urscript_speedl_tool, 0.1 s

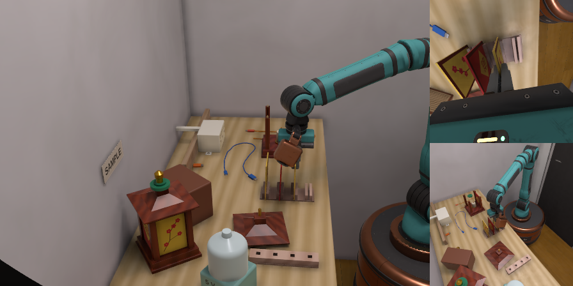R 222 805 1371, 0 100 0, 99 0 -16, 3. Camera 1723, -2 46 89, 100 5 0

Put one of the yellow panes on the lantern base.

speedl(in_tool([0.021, 0.004, -0.188, 0.01, 0.00, 0.44]), a=5)
rq_move(255)
